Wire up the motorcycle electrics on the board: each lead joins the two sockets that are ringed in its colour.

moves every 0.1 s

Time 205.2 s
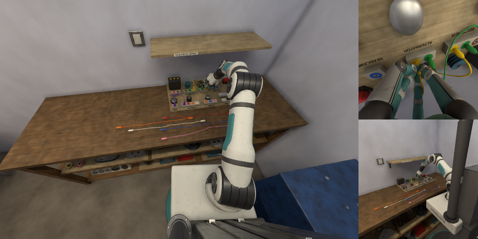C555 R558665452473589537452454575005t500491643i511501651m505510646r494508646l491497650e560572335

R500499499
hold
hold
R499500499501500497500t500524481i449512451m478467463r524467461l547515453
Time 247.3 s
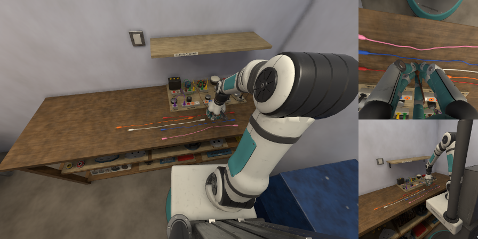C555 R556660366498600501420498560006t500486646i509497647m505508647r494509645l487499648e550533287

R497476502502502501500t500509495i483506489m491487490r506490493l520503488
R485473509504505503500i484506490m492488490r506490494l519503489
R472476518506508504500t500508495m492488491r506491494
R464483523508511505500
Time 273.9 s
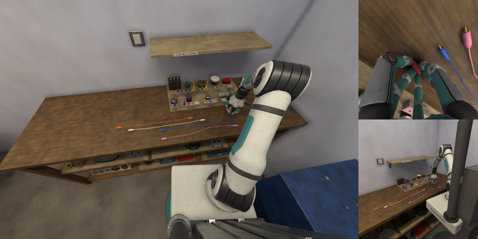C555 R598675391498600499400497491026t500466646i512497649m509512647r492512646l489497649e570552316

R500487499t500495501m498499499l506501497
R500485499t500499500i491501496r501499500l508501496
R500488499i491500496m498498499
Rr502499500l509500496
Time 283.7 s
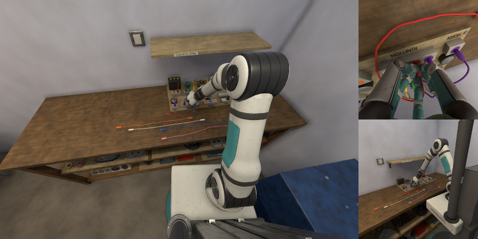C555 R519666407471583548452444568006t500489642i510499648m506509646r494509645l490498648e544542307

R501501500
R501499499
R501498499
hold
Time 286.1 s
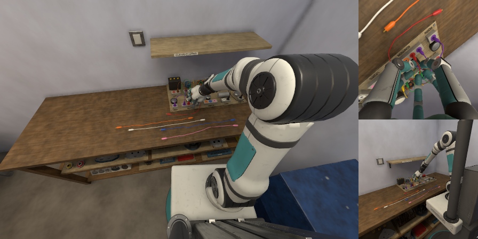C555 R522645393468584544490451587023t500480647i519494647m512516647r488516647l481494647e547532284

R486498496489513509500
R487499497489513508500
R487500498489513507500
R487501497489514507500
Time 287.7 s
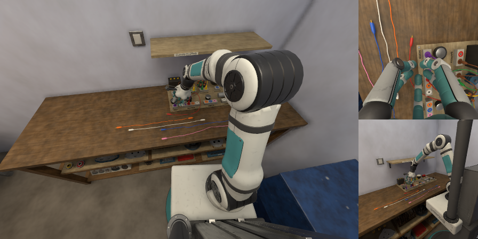C555 R499647389475596514575510566023t500480647i519494647m512516647r488516647l481494647e539536294

R487500497492517498500
R487500497493517498500
R486501496493517497500
R485502496493517497500
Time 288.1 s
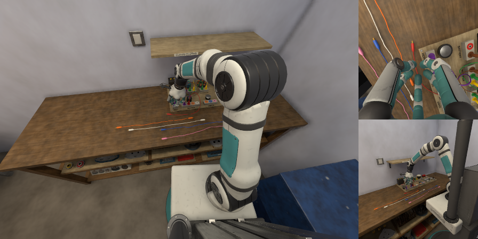C555 R493648387483598509589512544023t500480647i519494647m512516647r488516647l481494647e535538297

R485503497494517496500
R486505497495517496500
R486507498495518495500
R487510498495518494500
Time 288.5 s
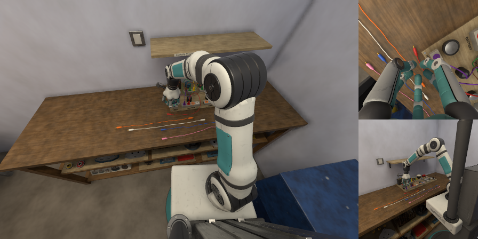C555 R486651386492600504598507518023t500480647i519494647m512516647r488516647l481494647e530541301

R488512499496517494500
R492516500497517494500
R496518501497516494500
R498520503498511496500
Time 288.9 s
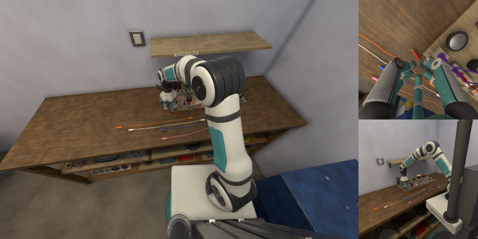C555 R484659387501600500600499494023t500480647i519494647m512516647r488516647l481494647e524546306

R499518503499506498500
R501511501
R501503499
hold
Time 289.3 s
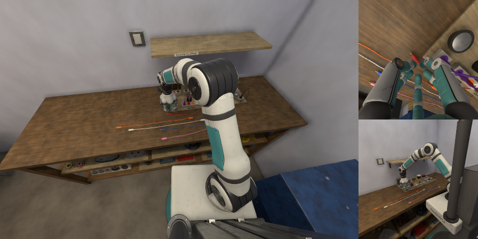C555 R483663387503600499600497491023t500480647i519494647m512516647r488516647l481494647e522549309

hold
Rt500489500i503499500m501502500r498502500l498499500
Rt500488499
Rt500487499
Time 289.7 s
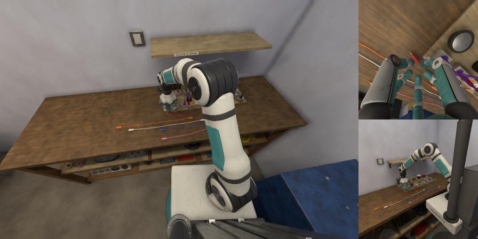C555 R483663387503600499600497491032t500471647i521493647m512517647r487517647l480493647e522548309

Rt500490500i501500500m501501500l499500500
Rt500494500
hold
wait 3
Ri496501500l503501500
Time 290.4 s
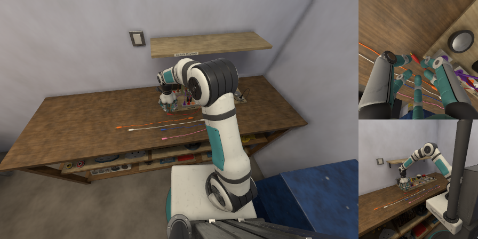C555 R483663387503600500600497491038t500463646i521493647m513518647r487518647l479493647e522548309

hold
Rl503501500
hold
hold
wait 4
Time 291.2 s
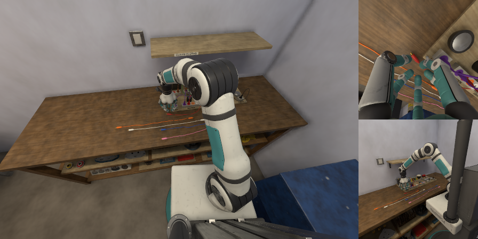C555 R483663387503600500600497491038t500463646i517494647m513518647r487518647l482494647e522548309

R502505498
R503511496
R503515495500499500500
R503516495
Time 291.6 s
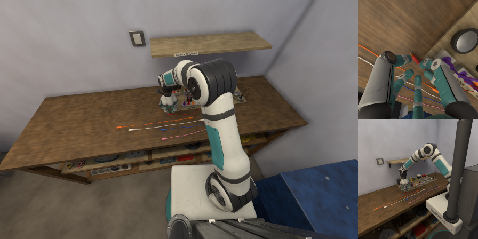C555 R484667386503600499600497491038t500463646i517494647m513518647r487518647l482494647e522549310

R502516497
R501514498
R501511498
R501508498
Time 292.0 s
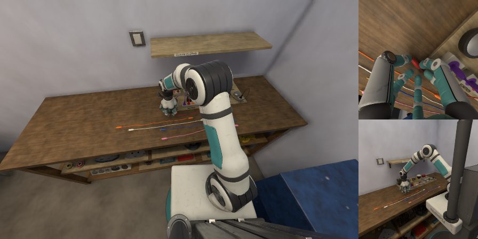C555 R484674386503600499600497492038t500463646i517494647m513518647r487518647l482494647e521551312

R501506499
R501505500
R501503500
R501503499i501501500
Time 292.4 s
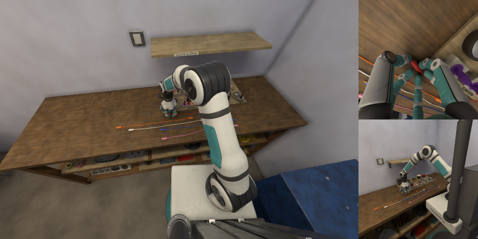C555 R484676386503600500600497492038t500463646i516494647m513518647r487518647l482494647e520552313

R501502499500499500500i502502500
Rt500501500i503503500
Ri504503501
Rt500502500
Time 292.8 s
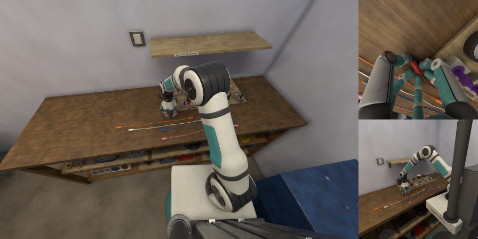C555 R484677386503600500600497493038t500464646i517494646m513518647r487518647l482494647e520553314

R502499499t500501500i503502501m498497500r502497500l503501500
Ri497503500
Rm498497500r502497500l503501500
Rt500499500m498497500r502497500l503501500
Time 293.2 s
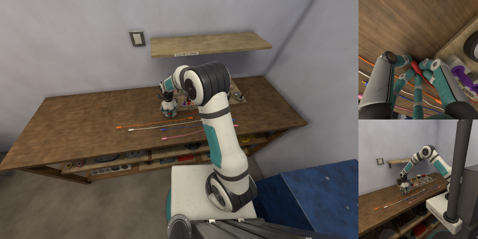C555 R484677386503600500600497493034t500465646i516494647m512516647r488516647l484495647e520552314

Rt500498500m498497500r502497500l503501500
Ri500502500m498497500r503497500l503501500
Rt500498500m498497500l503501500
Rt500499500r502498499l503501500
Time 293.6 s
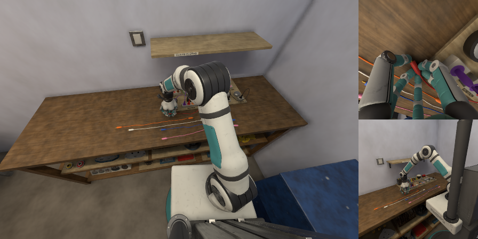C555 R484677386503600500600497493030t500463646i513495646m509513647r490513647l487496647e520552314

Rl503501500
Rt500501500l503501499
Rl503502500
Rl503502499
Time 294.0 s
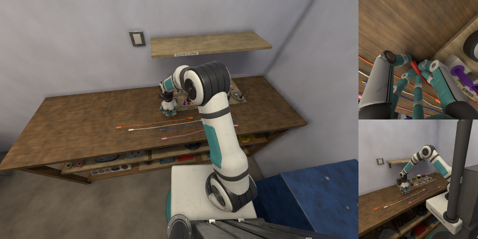C555 R484677386503600500600497493028t500463646i514495646m509512647r492512647l488496648e520552314

hold
Rt500502500l505501498
R501497499t500503500l506501498
R501493499t500504500m499499499l507501497
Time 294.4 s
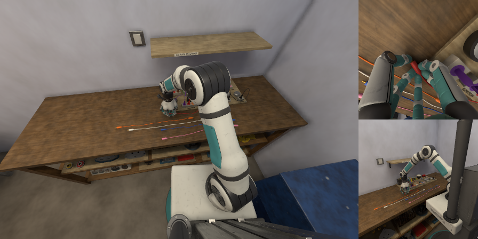C555 R484677386503600500600497493028t500464646i514495646m509512647r492512647l489497648e520552313

R501490500t500502500m499500499l508501496
R501488500t500499500l508501496
R500486499
R500486499
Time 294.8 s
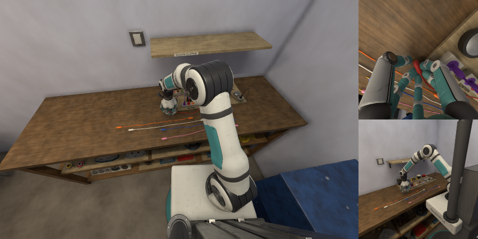C555 R484673386503600500600497493027t500466646i516497647m509512647r492512647l492496647e521551312

R501491499
R501496499
hold
hold
hold
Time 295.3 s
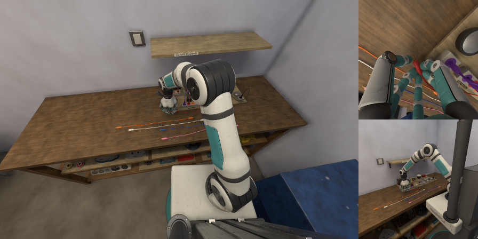C555 R484670386503600499600497493027t500465646i517497647m509512647r492512647l492496647e522550311

Rt500504502m499498499l500502499
Rm498498499
Rt500504502m497497499l499503499
Rt500506501i498501500m497496499
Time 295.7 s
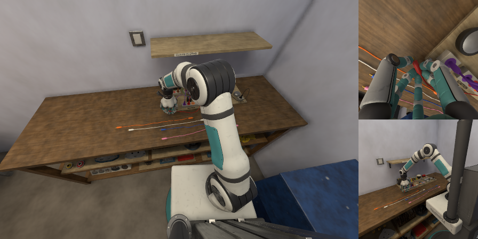C555 R484670386503600499600497493024t500468649i516497647m508512647r492512647l490497648e522550311

Rt500507500m497496499l503504498
Rt500508499i498502500m498497498l506503497
Rt500509498m499498498
hold
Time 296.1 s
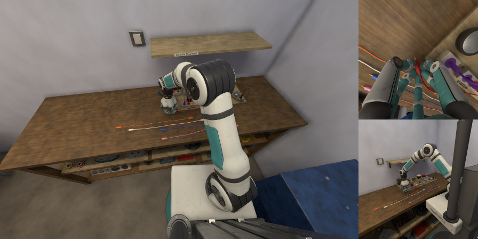C555 R484670386503600499600497493018t500476648i516498648m507511647r492512647l490498647e522550311

hold
hold
R501496499t500502499i496497498m501500500r500498500l501499499
R501493499r502495500
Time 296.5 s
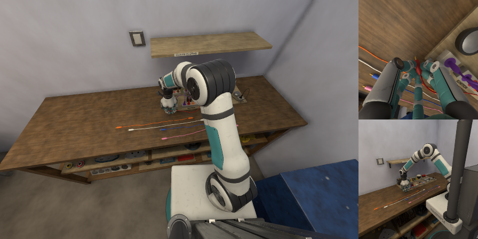C555 R484670385503600499600497493016t500480647i516498648m508511646r492512647l491498647e522550311

R501491499i496498499
R501489499i497498499r503495499
R501487499r504494500
R501486500r504494501
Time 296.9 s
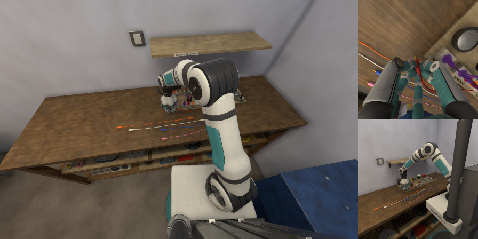C555 R484665385503600500600497493014t500480647i516497648m509511647r494509649l490496647e523548309

R501485500t500502499i496499498m499500500r505493501
R501486499t500509496i486502493m493492494r507490491l511505493
R501491499t500516492i477505486m488484488r512482482l520508486
Rt500519489i471507481m485480483r515478475l525509481
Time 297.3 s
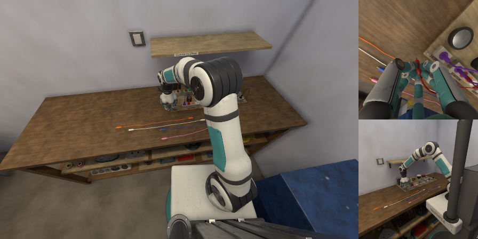C555 R484661386503600500600497493005t500484646i515499647m506508644r497505647l493496646e524547307

Rr514479479
Rr513482482
Ri473504482m489484487l523510483
Rt500510494i480502488m493489492r510488488l516508489
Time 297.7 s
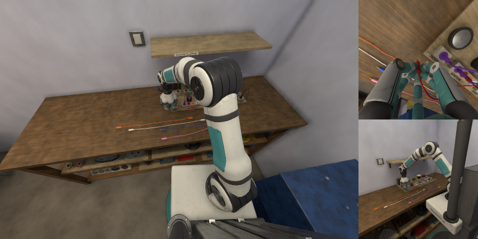C555 R484661386503600499600497493004t500485645i514500647m505508644r496504646l493495646e524547307

hold
hold
Rr511487488
R501501498501500503500
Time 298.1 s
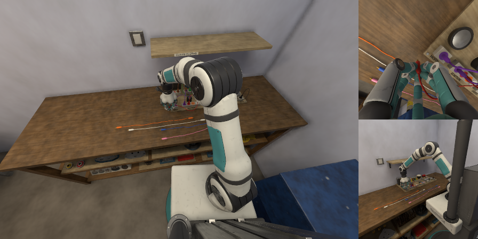C555 R484661386502600500600498493005t500485645i514500647m505508644r495505646l493495646e524547307

R501507498501500510500
R502510497501500515500
R502510497502500517500t500511494i479502487m492487491r512486487l518509487
R502509498502500518500t500512493i478502486m491487490r512485486l519510486
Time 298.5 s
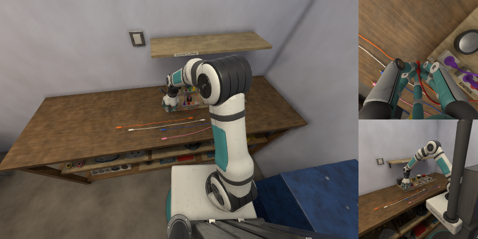C555 R484665385484599501598516493005t500485645i514500647m505508644r495505646l493495646e528545307

R502509498501500517500
R502510498501500517500t500514492i475503484m490485488r514483484l521510484
R501512498502500517500
R501512499502501514500i474503483m489484487r514482483l522511483
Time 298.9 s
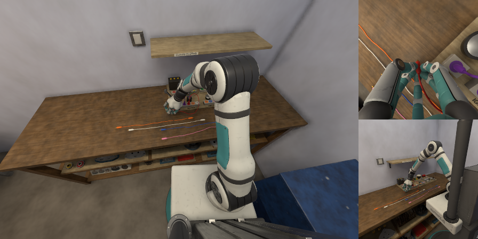C555 R483669384460592503591540493005t500485645i514500647m505508644r495505646l493495646e532545309

R499511499501501508500
R498509499
R498508499
R499505499
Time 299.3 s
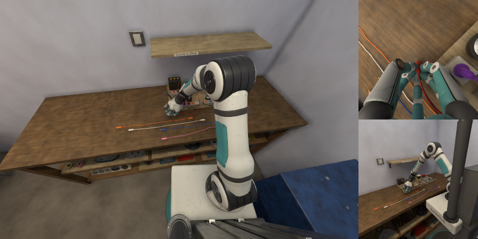C555 R482674385454588504588547493005t500485645i513501646m505508643r495505646l493495646e533547312

hold
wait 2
Rt500508496i485501492m494491494r508490492l513506492
Rt500501499i498500499m499499499r501499499l501501499
Rt500499500i501500500m500501500r500501500l499500500
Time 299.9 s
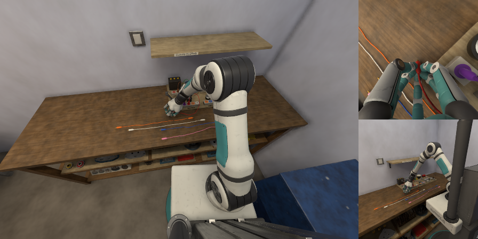C555 R482675384454588504588547493005t500484645i514500647m505508644r495505646l492494646e532547312

hold
Rt500499499i500499499m500500499r500500499l500501499
Ri500499499m500500499r500500499l500501499
Rt500496499i503498499m502502499r499503499l497500499
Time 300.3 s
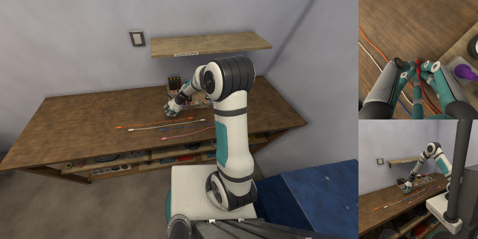C555 R482674384454589504588547493010t500483645i516500647m506510644r493507647l490493647e532547312

Rt500490501i508494500m506507502r495509500l490498500
Rt500486501i512492499m509511502r491515500l485497500
Rt500490502i510493501m509510503r491514501l486498501
Rt500496501i506496501l490499501
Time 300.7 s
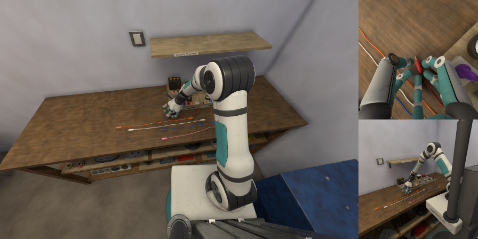C555 R482674384454589504588547493034t500470646i525493646m513519646r486518646l478491646e532547312

Ri502498501m503504501
Rt500502500r499502500
Rt500502500m501501500
hold
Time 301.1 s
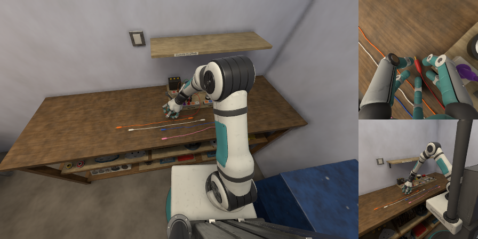C555 R482674384454589504588547493041t500471647i527491647m516523647r483523647l473491647e532547312

hold
R501495499500499499500
R500487500500499494500
R500482500499500489500
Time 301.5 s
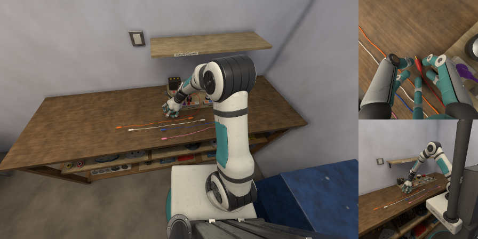C555 R482671384459591503591541494041t500472647i527491647m517523647r483523647l473491647e532547311

R499483501499500484500
R499487501498500482500
R500488502498500481500
R501488503499501480500
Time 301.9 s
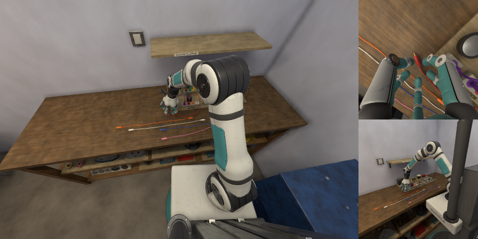C555 R482667385481598501598519493041t500472647i527491647m517523647r483523647l473491647e527546308

R501487503499501480500
R501489502499500484500
R501494501
R501498500500500498500
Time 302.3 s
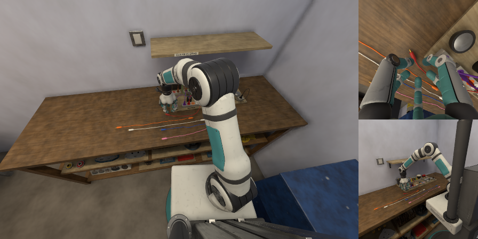C555 R483663386503600500600498492041t500472647i527491647m517523647r483523647l473491647e523548309

hold
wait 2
Rt500492500i495502500m497496500r503496500l506502500
hold
Ri495502500m497496500r503496500
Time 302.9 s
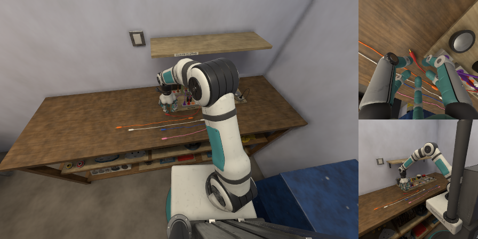C555 R483663387503600500600497492041t500468647i526492647m516521647r484522647l475492647e522548309

Rr502497500
hold
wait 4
Ri496501500l504501500
hold
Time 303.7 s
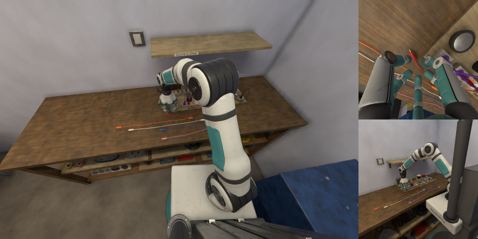C555 R483663387503600500600497492038t500464647i521493647m514518647r487518647l480493647e522548309

hold
hold
hold
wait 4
R500505497500505500500
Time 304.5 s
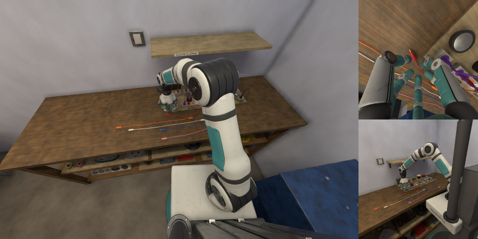C555 R483663387503600500600497492038t500464646i518494647m514518647r487518647l483494647e522548309

R498511495500509500500
R497515493500513500500
R498515494500514501500
R499515496500511501500
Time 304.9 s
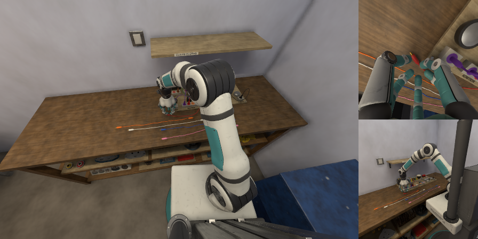C555 R482668385503600500597497478038t500464646i518494647m514518647r487518647l483494647e521549310

R500514497500506500500
R500511498
R501509499
R501507499
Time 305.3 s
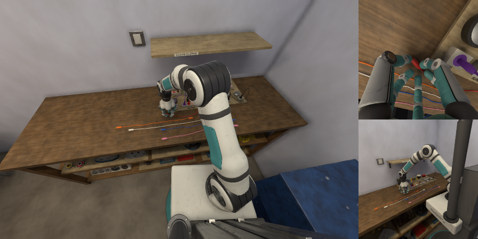C555 R482674384503600499595497470038t500464646i518494647m514518647r487518647l483494647e520552312

R501505499
R501503499
R501502499
R501501499
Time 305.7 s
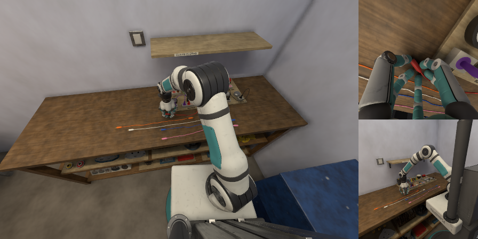C555 R482677384502600499595497470038t500463647i518494647m514518647r487518647l483494647e519552313

hold
hold
Ri496501500m498497500r502497500l503501500
Rt500501500
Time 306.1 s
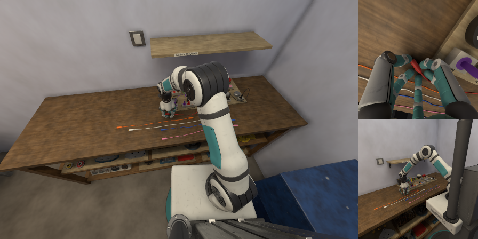C555 R482677384502600499595498470038t500463647i518494647m513518647r487518647l483494647e519552313

Rm498497500r502497500l503501500
Rt500502499i496501500m498497500r502497500l503501500
Ri496501500m498497500r502497500l503501500
Rm498497500r502497500l503501500
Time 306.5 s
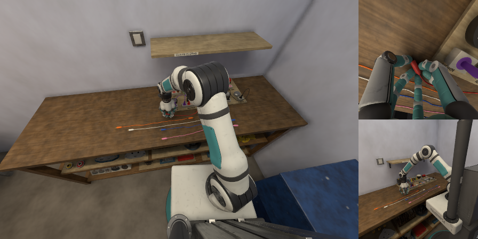C555 R482677384502600499595497470031t500465646i514496648m511515647r490514647l487495647e519552313

Rt500499500i496501500m498497500r502497500l503501500
Rm498498500l503501500
Rt500498501l503501500
Ri496500499
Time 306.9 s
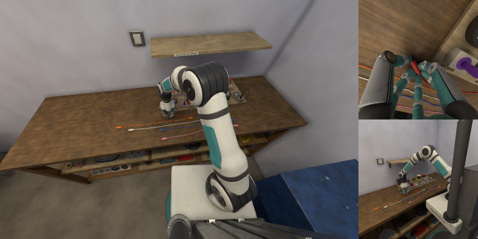C555 R482677384503600499595497470028t500464646i513496649m509512647r491512648l488496648e519552313

Ri495500498l504502499
Rt500499501i494500498l505502498
Rt500500501i492500497l506502497
hold
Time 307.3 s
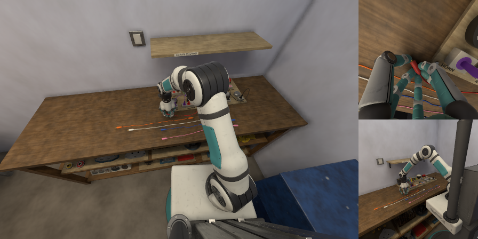C555 R482677384502600499595497470029t500463647i512496649m508512647r491512648l488497649e519552313

R501497499
R501495499
R501491499t500500499i494502497l507501496
R501488500i493503496l509500496
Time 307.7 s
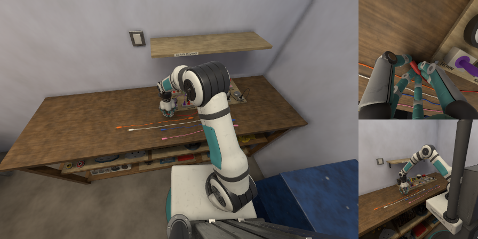C555 R482675384503600499595497470028t500463647i512496649m508512647r491512647l488497649e520552312

R501486500i492503496
R501486499l509499496
R501490499i492501496m500499499l509498496
R500495499
